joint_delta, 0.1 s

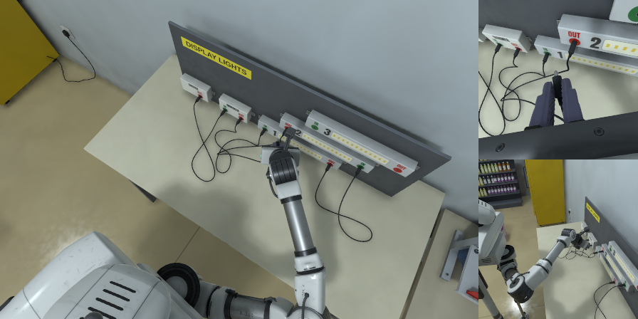R joints 68 109 -68 114 -77 60 20, 758 47 247, 56 40 -73, 57 -82 0, 11. Torso joints 533. Base. Camera 349 -134 1116, 31 26 -91, 63 -77 -1

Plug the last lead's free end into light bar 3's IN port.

R483510500473403554653489 B500500500
